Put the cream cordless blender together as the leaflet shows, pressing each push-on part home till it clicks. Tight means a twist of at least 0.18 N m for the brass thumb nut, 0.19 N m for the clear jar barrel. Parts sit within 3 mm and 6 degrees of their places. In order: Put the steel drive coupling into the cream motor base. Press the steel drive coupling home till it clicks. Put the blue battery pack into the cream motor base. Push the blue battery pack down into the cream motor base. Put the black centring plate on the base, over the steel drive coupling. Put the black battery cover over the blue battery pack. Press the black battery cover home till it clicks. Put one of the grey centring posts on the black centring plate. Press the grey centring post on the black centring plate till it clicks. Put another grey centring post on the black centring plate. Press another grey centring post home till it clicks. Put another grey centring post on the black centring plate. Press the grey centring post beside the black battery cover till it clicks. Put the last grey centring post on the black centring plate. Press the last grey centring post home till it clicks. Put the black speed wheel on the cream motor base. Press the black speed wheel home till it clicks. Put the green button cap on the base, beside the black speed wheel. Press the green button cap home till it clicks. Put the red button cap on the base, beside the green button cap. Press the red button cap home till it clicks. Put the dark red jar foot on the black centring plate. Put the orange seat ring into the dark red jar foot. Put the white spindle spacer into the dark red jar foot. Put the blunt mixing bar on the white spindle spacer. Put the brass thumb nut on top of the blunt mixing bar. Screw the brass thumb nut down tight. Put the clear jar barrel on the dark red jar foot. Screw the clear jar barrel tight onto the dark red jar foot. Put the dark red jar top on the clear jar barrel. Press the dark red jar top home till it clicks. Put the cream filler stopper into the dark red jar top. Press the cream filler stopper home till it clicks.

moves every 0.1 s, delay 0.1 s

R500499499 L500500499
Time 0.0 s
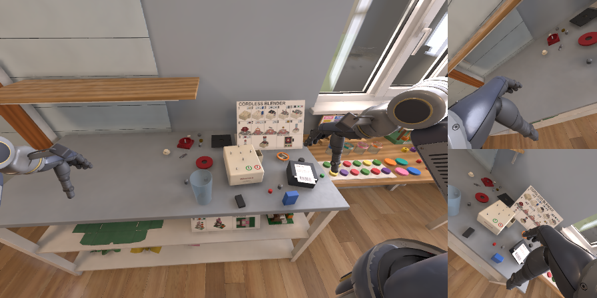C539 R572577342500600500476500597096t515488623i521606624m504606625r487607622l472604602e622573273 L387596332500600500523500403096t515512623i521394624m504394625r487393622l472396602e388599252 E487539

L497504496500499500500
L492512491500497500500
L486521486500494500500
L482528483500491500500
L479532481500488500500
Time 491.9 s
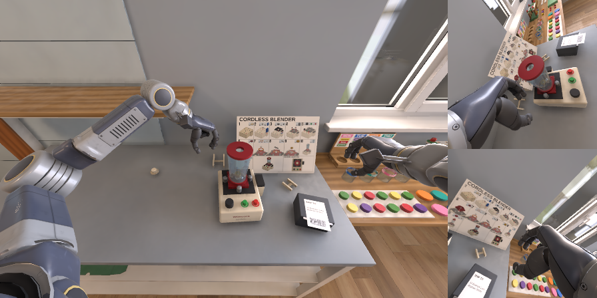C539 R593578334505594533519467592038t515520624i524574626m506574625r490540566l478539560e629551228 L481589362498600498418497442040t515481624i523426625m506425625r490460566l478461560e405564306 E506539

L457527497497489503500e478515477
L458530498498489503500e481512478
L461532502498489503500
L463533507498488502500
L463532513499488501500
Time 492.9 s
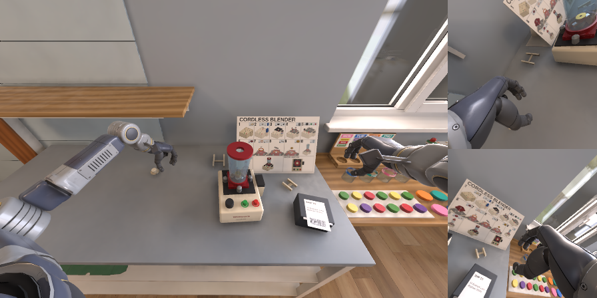C539 R593579334505594533519467592038t515520624i524574626m506574625r490540566l478539560e630551228 L437622373496600492449491415040t515481624i523426625m506425625r490460566l478461560e391580287 E506539

L462524525504493499500
L464524525504494498500e506509503
L464524525504494498500e508506507
L465524524504494499500
L471523520503495500500
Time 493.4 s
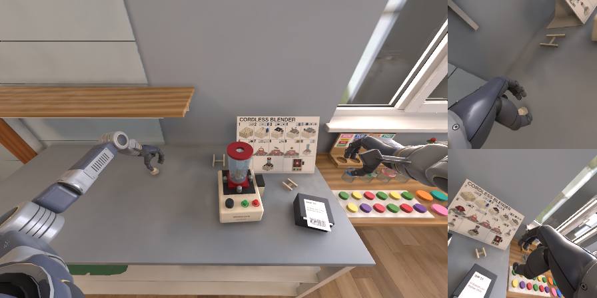C539 R593579334505594533519467592038t515520624i524574626m506574625r490540566l478539560e630551228 L416637388500600498460498408040t515481624i523426625m506425625r490460566l478461560e394586288 E506539

L478521515502496500500
L487516509
L495513503501498500500
L499507501
L500502499
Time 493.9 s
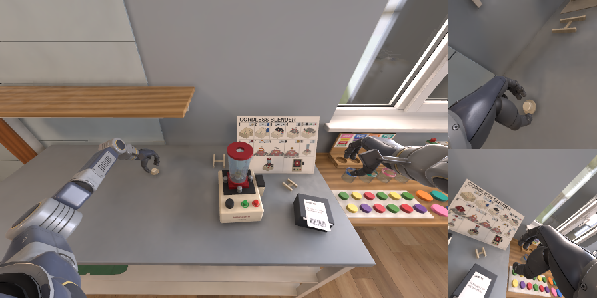C539 R593579334505594533519467592038t515520624i524574626m506574625r490540566l478539560e630551228 L407647394501600500466500406040t515481624i523426625m506425625r490460566l478461560e400590293 E506539

hold
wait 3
L501499499
hold
L501499499
hold
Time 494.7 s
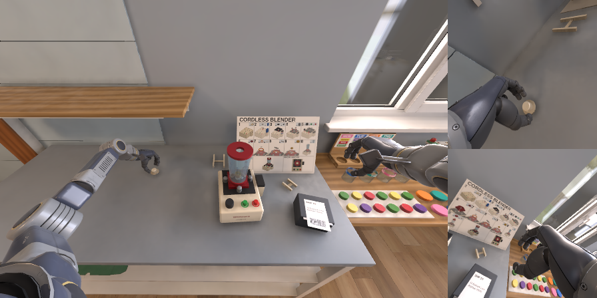C539 R593579334505594533519467592038t515520624i524574626m506574625r490540566l478539560e630551228 L408647394501600500466501406040t515481624i523426625m506425625r490460566l478461560e400590293 E506539

hold
hold
L497502503t500498500m500501500
L495506507500500501500t500493499i500503500m500504499r500500499l501500499
L497511507t500498500i501500500m500501500r500501500
L498515503t500493499i500504500m500504499r500500499
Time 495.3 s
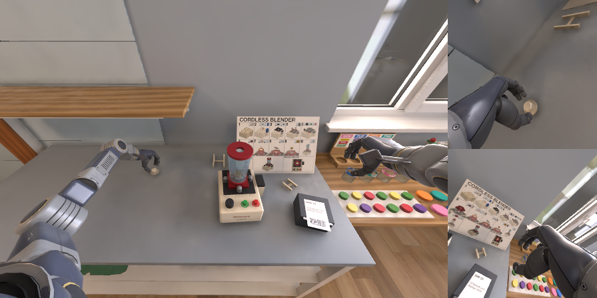C539 R593579334505594533519467592038t515520624i524574626m506574625r490540566l478539560e630551228 L406649396500600500466500406034t515477624i523427625m506428625r490460566l479461560e402590295 E506539

L499513500t500501500i500502500m500501500r500500501
L500508499500500500500t500495499i500503499m500502499r500500499
L500503499t500503500i501500500m500500501r500500501
L500501499t500502501i500499501
Li500499501
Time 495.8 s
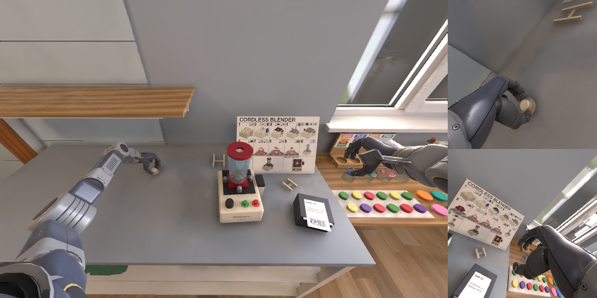C539 R593579334505594533519467592038t515520624i524574626m506574625r490540566l478539560e630551228 L406654397500600500466500406030t515475624i524430625m506429625r490460566l479461559e405591298 E506539

hold
Lt500496500i500505500m500505500
Lt500494500i500506500
L500500499t500494500i500506500m500506500
Lt500495500i500506500m500506500
Lt500498500i500506500m500506500
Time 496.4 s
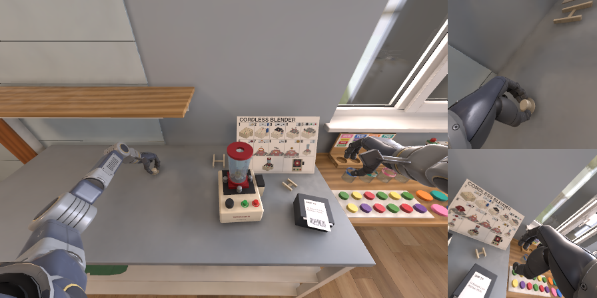C539 R593579334505594533519467592038t515520624i524574626m506574625r490540566l478539560e630551228 L406655397500600500466500406022t515472625i524435626m506435626r490460567l479461559e405591298 E506539

Li500502499m500501499
Lt500491497i499504498m500503498r500500498
Lt501483495i499506498m500505497r500500497l500500498
Lt502479493i498509497m500508496
Lt502481494i498510497r500500497l501500497
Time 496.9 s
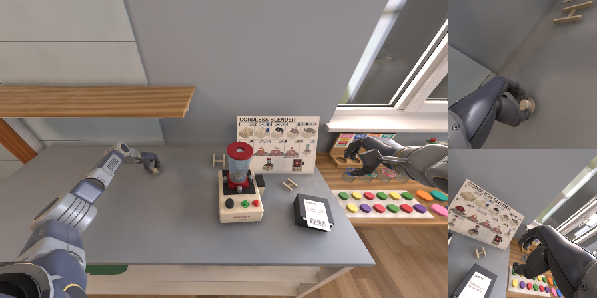C539 R593579334505594533519467592038t515520624i524574626m506574625r490540566l478539560e630551228 L406655397500600500466500406019t515470624i524436626m506437625r490460564l479461558e405591298 E506539

Lm500509497r500500497
Lr500500497l501499498
Lr500500497l500500498
hold
Lr500500497l500500498
L500497498
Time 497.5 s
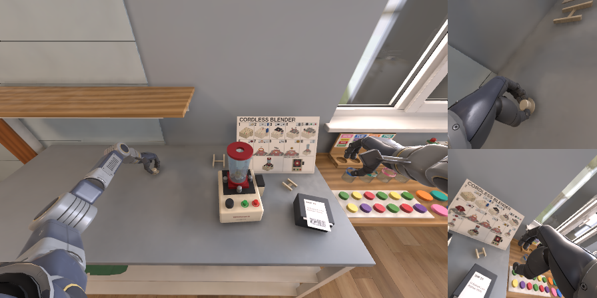C539 R593579334505594533519467592038t515520624i524574626m506574625r490540566l478539560e630551228 L406655397500600500466500406018t515470624i524437625m506437625r490460560l479461554e405591298 E506539

L503487497
L508475496m499509496r500499498l500499498e488491495
L522471492
L538473486
L546476483r499498499l500499499
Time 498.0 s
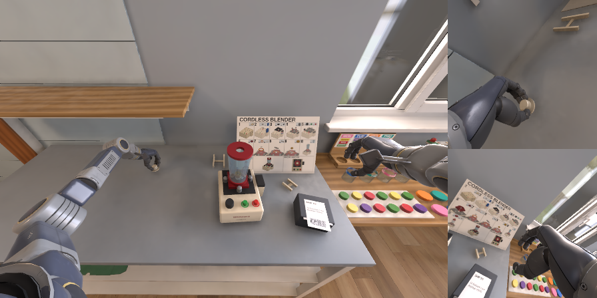C539 R593579334505594533519467592038t515520624i524574626m506574625r490540566l478539560e630551227 L411646395500600500466500406018t515470624i524437625m506437625r490460557l479460552e400589294 E506539

L547478482502500499500e490497490
L547477482504499498500
L546476481504498498500
L544474480505498497500
L542472479506498497500e496498496
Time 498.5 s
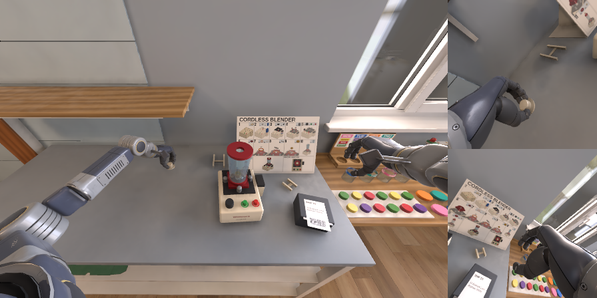C539 R593579334505594533519467592038t515520624i524574626m506574625r490540566l478539560e630551228 L437633387501600505467505406018t515470624i524437625m506437625r490458556l478459551e395588288 E506539

L540469479506497497500e498495500
L539467479506498498500e501495504
L537465479505498498500e503492509
L536464480503499498500
L535464480
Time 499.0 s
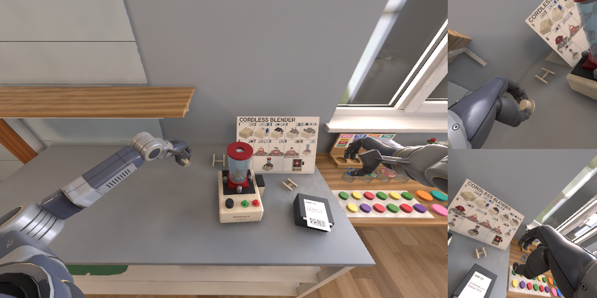C539 R593579334505594533519467592038t515520624i524574626m506574625r490540566l478539560e630551228 L459616376504598517472517406018t515470624i524437625m506437625r490458556l478459551e394586289 E506539

L535463481500500500500
L535462482498500501500
L535462482497501501500e519469528
L536462483495502501500e523466528
L536463486494503502500e530467528
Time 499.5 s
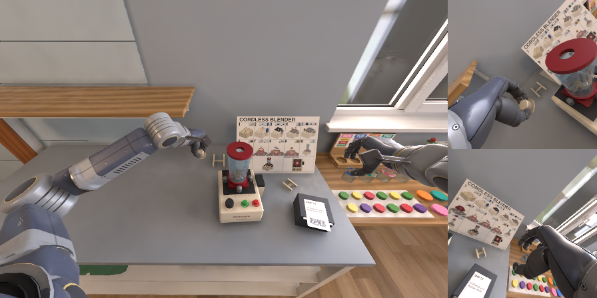C539 R593579334505594533519467592038t515520624i524574626m506574625r490540566l478539560e630551228 L479595366504599516472516406018t515470624i524437625m506437625r490458556l478459551e401574302 E506539

L539465490494503502500e536468527
Re500499501 L542467493493502502500e542469525
L545473499494502502500e547473522
L546481505495502502500e549480518
L538495508497501501500e540490512
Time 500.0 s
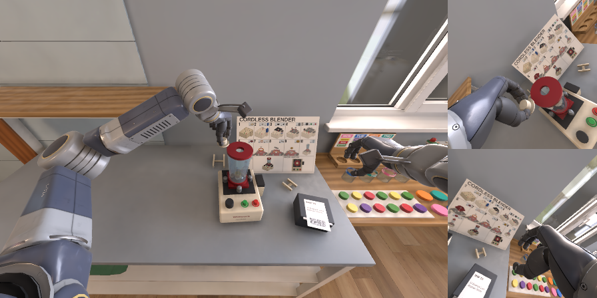C539 R593579334505594533519467592038t515520624i524574626m506574625r490540566l478539560e629551228 L502577362501600504467504406018t515470624i524437625m506437625r490458556l478459551e422556316 E506539

L527508507498501500500e527499507
L513514504
L502515501
L498509500
hold
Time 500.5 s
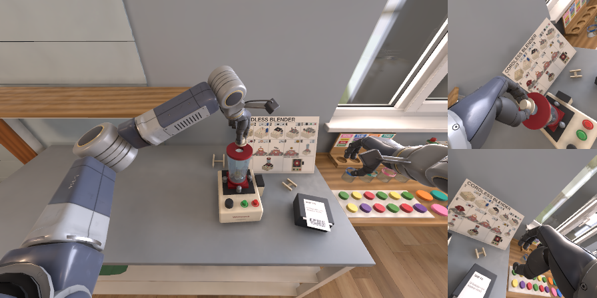C539 R593579334505594533519467592038t515520624i524574626m506574625r490540566l478539560e629551227 L515580365500600499465499406018t515470624i524437625m506437625r490458556l478459551e434556320 E506539

hold
hold
L499506498501500500500
L498511497502500501500
L497511498
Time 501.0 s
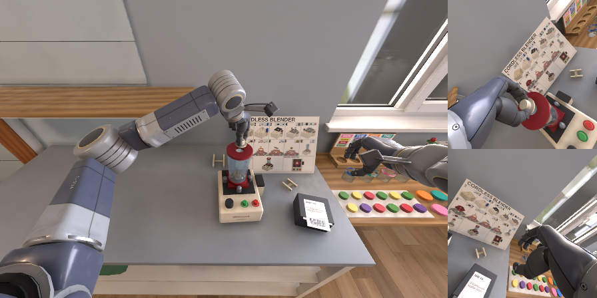C539 R593579334505594533519467592038t515520624i524574626m506574625r490540566l478539560e629551227 L515582365500600500465500406018t515470624i524437625m506437625r490458556l478459551e434557320 E506539

L498509499
L499506499
L499504499
L499503499
hold
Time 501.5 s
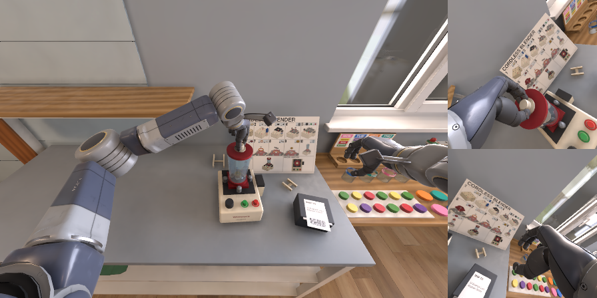C539 R593579334505594533519467592038t515520624i524574626m506574625r490540566l478539560e629551227 L515587365499600501465501406018t515470624i524437625m506437625r490458556l478459551e433560320 E506539

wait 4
L498499498
hold
hold
L498500499t502486496i499508498m500506498r500499500
Lt501495499i500503499m500502499
Lt500501500i500499500m500499500r500501500
L499497499t500502500i500498500m500498500r500501500
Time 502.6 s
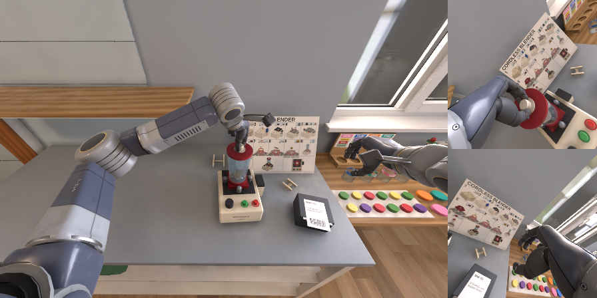C539 R593579334505594533519467592038t515520624i524574626m506574625r490540566l478539560e629551227 L515587365499600501465501406019t515470624i524436626m506437625r490457556l478459551e433560320 E506539

L499494499t500503500i499497500m500497500
L499491499t500504500i500496500m500496500
L499490500t500504500i500495500m500495500r500500503l501502502
L500490502i500497500r500501504l501502505e502491500
L501494507r500501507l500501504
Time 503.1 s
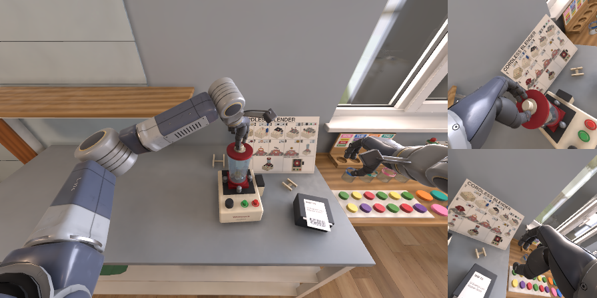C539 R593579334505594533519467592038t515520624i524574626m506574625r490540566l478539560e629551227 L515584366499600501465501406029t515475624i524431626m506431625r490458557l478459551e434559320 E506539

L502498511500500499500l500501503
L502500513m501500500r500501504l500499503
L501500512499500499500r500500502l500500503
L500503506r500500502
L500505501l500500502
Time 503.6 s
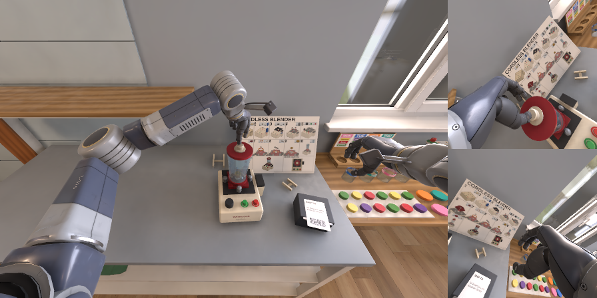C539 R593579334505594533519467592038t515520624i524574626m506574625r490540566l478539560e629551227 L516583372500600500465500406032t515476624i523430626m506430625r490460564l478460557e436557320 E506539

L499507499r500500501
L498509499l501500501
L497512500
L497515501t501502501
L497518501
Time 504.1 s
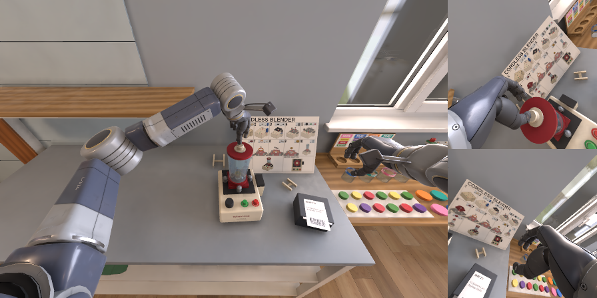C539 R593579335505594533519467592038t515520624i524574626m506574625r490540566l478539560e629551228 L516584373501600500465501406031t515475624i523430626m507430625r490460566l479460559e437558321 E506539

L497521502
hold
Lt501503502
L498521502t500504502
hold
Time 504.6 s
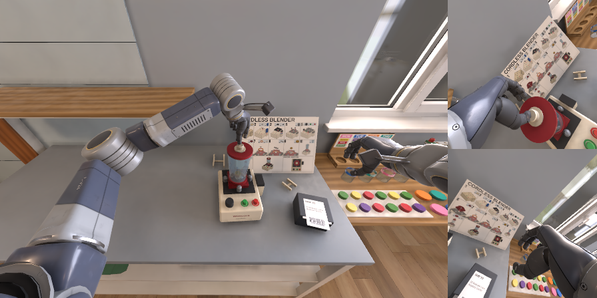C539 R593579335505594533519466592038t515520624i524574626m506574625r490540566l478539560e630551230 L516584374501600500465500406030t515475623i523430626m507430625r490460566l479460559e437559322 E506539

L498520501t501510502i500495500m500495500
L498511500t501520501i500487500m500487500
L498500499t501533500i500480500m500480500e496496499
L498489497t501545496i500476500m500476500
L495480493t500537494
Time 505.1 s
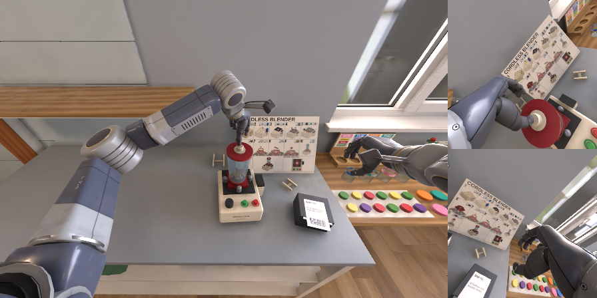C539 R593579335505594533519467592038t515520624i524574626m506574625r490540566l478539560e629551228 L516583372500600499465499406067t516495625i524413626m507413626r490460566l479460559e437557320 E506539

L485473484t499507498
L475473476t499491502
L469479473t499488504
L468484472e470493490
L471488476e474493490
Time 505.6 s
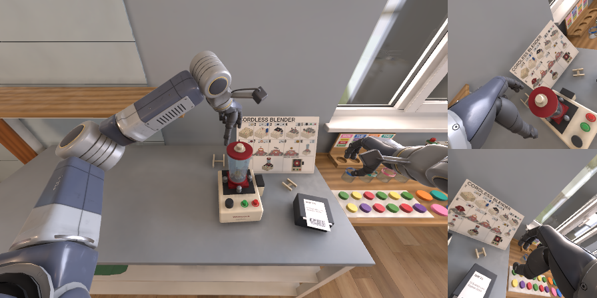C539 R593579334505594533519467592038t515520624i524574626m506574625r490540566l478539560e629551228 L506571362500600501465501406092t515508624i524400626m507400626r490460566l479460559e428553319 E506539

L477490479e481497492
L483492484t500499500
L488494489
L494497494
hold
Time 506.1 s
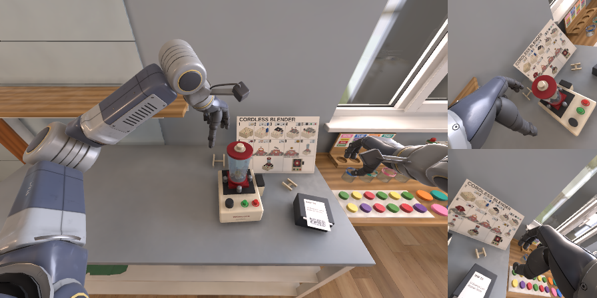C539 R593579334505594533519467592038t515520624i524574626m506574625r490540566l478539560e629551228 L496566353500600501465501406090t515506625i524400626m507400626r490460566l479460559e418551314 E506539

hold
hold
hold
hold
hold
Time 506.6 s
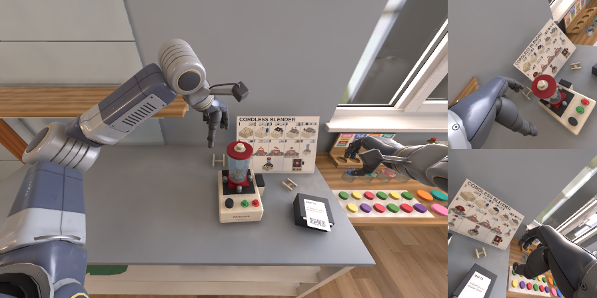C539 R593579334505594533519467592038t515520624i524574626m506574625r490540566l478539560e629551228 L496566353500600500465500406090t515506625i524400626m507400626r490460566l479460559e418551314 E506539

hold
hold
hold
hold
hold
